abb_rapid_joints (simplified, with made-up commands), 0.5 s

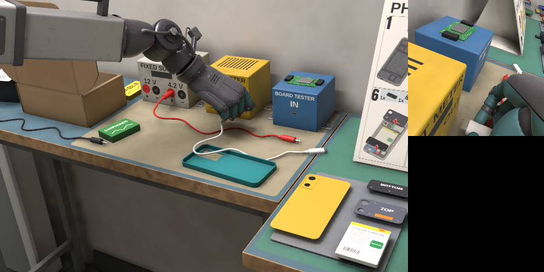R joints 25 73 159 -33 -44 93, 698 -355 26, 40 5 -91, -1 -100 -6, 0, tips 19 34 105, 19 59 104, 7 32 70, -8 29 64, -17 31 57. Torso joints 715. Base. Camera -192 -838 505, 75 48 -46, 50 -86 -8
MoveAbsJ [24.5,73.1,158.5,-33.1,-44.0,93.2], v10, fine, tool0;
g_MoveTo 0.0;
Set_thumb [18.9,34.3,104.6];
Set_index [19.4,59.4,104.2];
Set_middle [6.9,32.5,69.8];
Set_ring [-8.1,29.2,64.5];
Set_little [-17.2,30.9,56.6];
Set_torso [715.0];
Set_base [0.0,0.0,0.0];

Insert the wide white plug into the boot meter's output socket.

MoveAbsJ [24.3,73.6,166.4,-32.0,-45.7,92.4], v80, fine, tool0;
g_MoveTo 0.1;
Set_thumb [19.3,44.1,98.5];
Set_index [20.7,49.5,98.4];
Set_middle [6.8,32.5,69.7];
Set_ring [-8.3,29.4,62.9];
Set_little [-16.7,30.9,57.2];
